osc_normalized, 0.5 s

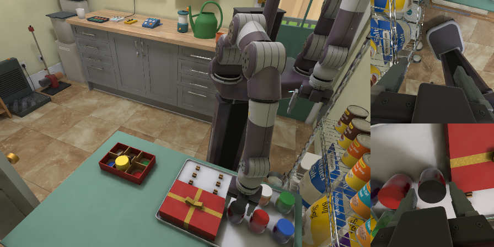R 469 -244 71, -1 0 -100, -56 -83 0, 65. L 253 68 277, -1 0 -100, -56 -83 0, 94. Base. Camera 794 -519 738, -75 17 -64, 19 98 4

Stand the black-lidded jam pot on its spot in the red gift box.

[-0.001, 0.001, -0.008, 0.000, 0.000, 0.000, 0.46, 0.000, 0.000, 0.000, 0.000, 0.000, 0.000, -1.00, 0.000, 0.000, 0.000]
